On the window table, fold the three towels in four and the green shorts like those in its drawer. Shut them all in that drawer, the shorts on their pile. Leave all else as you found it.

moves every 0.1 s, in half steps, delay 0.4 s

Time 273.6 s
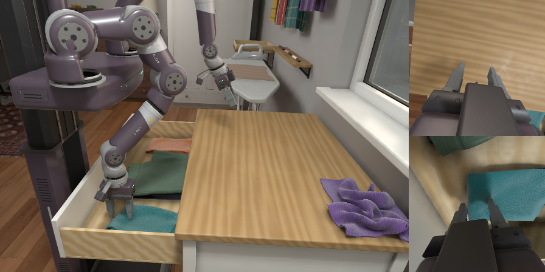C525 R438660431500600500600500494050e478550452 L536593528547588504492509401056e490475525

R498498501500500500505e509508507
R502484499e515496500
R502470499
R499476498
hold
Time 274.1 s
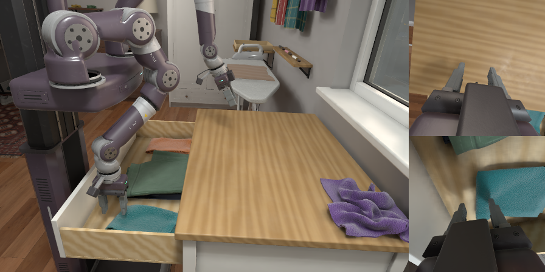C525 R434657432500600500600500494055e472551463 L536593528547588504492509401056e490475525

hold
hold
hold
R521486498500500500505
R547472497
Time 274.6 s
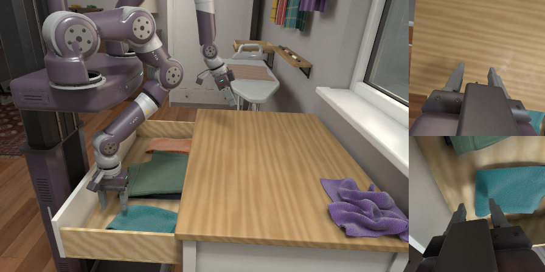C525 R434653431500600500600500494055e474549463 L536593528547588504492509401056e490475525

R569468492
R579466492
R584456492
R581446496
R575436496
R570430496
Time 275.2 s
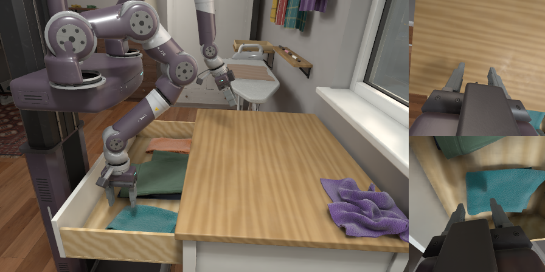C525 R443648431500600500600500495060e488540447 L537593528547588504492509401056e490475525

R564426497
R556428498
R543440499
R529456501
R515476500
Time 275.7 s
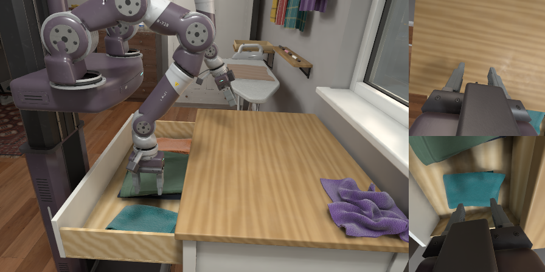C525 R465633430500600500600500495060e497514433 L536593528547588504492509401056e490475525

hold
hold
hold
hold
R519488498 L504500494
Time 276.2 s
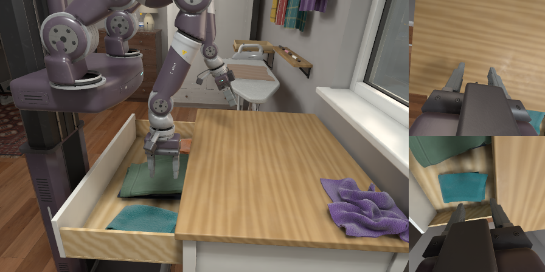C525 R475619429500600500600500495060e494494431 L536593528547588504492509401056e490475525

R543478499500502500500 L512502486
R566470498 L522504480498502501500
R583464495 L527504476
R590460496 L527506476498502501500
R588460497 L528506475497502499497
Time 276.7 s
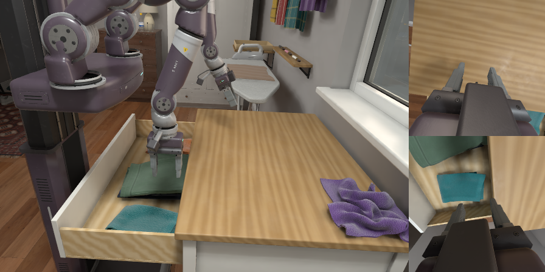C525 R479617429500600500600500494060e494493430 L537593527547588504492509401056e490475524

R590462496499504498500 L526506474496502500500
R588466497501510497500 L527504476
R576478500502520495500 L527506476498502501500
R563492499501528493500 L528506473498504501500
R554500499501532491500 L528506473
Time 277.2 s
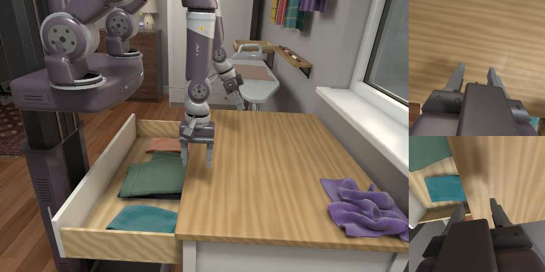C525 R502608428500600500600500493060e492482428 L545595521546589502490507401053e493478520

R548502501502532490500 L528506475497502499500
R546500502502532490500 L527506476496500500500
R546500502503534492500 L525506476
R548502501505534491500 L527504476498502501500
R548502501504532489497 L528506473498502501500
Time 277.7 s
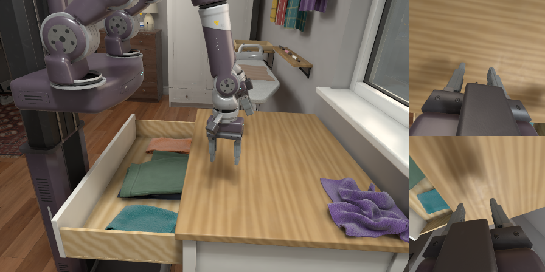C525 R521605427505600500595495471060e493481427 L553597514545589499488505401053e496483517

R548500501505532491497 L528506473498500501500
R546500502505532491500 L528504475497500499500
R544500501505530491500 L527504476497500499500
R542500502505528491500 L525504476498500501500
R541498500506526493500 L523504477498500501500
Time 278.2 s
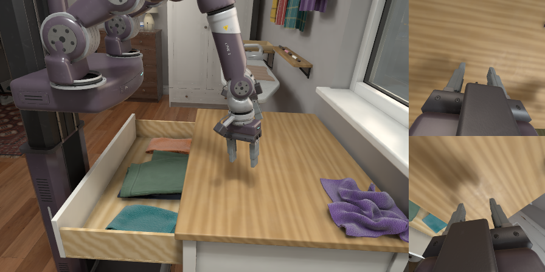C525 R535605428513599501581490442057e495485426 L561600507544590496488502401053e500487513

R537500499506524493500 L520504481
R535500500506524493500 L520504481500500500500
R539500501508528492500 L521504478
R544500501508530492500 L525504476498498501500
R548500501509532492500 L527506476
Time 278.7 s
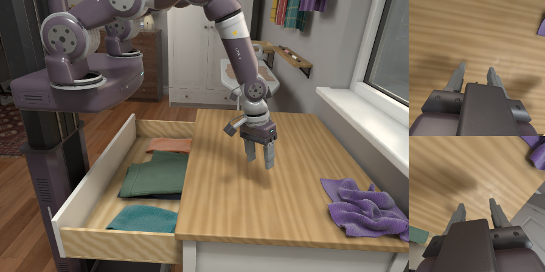C525 R547606428520598501561488422057e498490426 L568602500544590494487499401053e503492510

R548500501509532492500 L527508476498500501497
R548500501509532492500 L527506476498500501500
R546500502509530490500 L526506474
R546498502511530489500 L527504476497500499500
R546498502511530491500 L525506476498498501500
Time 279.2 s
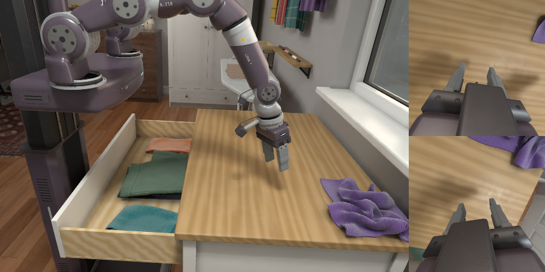C525 R560607428527596501536491407057e500496426 L575604494542590493488498401053e505498507

R541500500510528493500 L524504479498498501500
R537500499508524494500 L521504482
R526500500507518495500 L515502485497500499500
R518498501505512496500 L509502490
R507496501503506497500 L502498495
